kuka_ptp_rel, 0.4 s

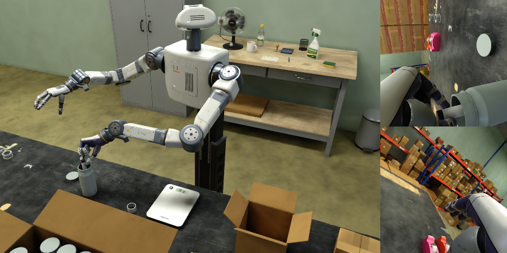R joints -4 58 17 112 -144 44 -154, 572 -489 1242, 56 -8 -82, 81 -12 57, 96, tips 15 -12 123, 21 106 124, 4 106 125, -13 107 122, -28 104 102. L joints 60 3 -73 76 30 -45 -29, 649 -158 1124, 74 4 -67, -3 100 2, 5, tips 16 -32 124, 16 -59 126, 7 -45 64, -10 -43 57, -22 -41 52. Torso joints 910. Base. Camera 1301 930 2036, -67 -52 -53, -60 80 -1

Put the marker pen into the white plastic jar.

L: PTP_REL {A1 0.06, A2 0.00, A3 -1.02, A4 -0.63, A5 -0.24, A6 1.01, A7 0.78}
L: GRIP(0.0)
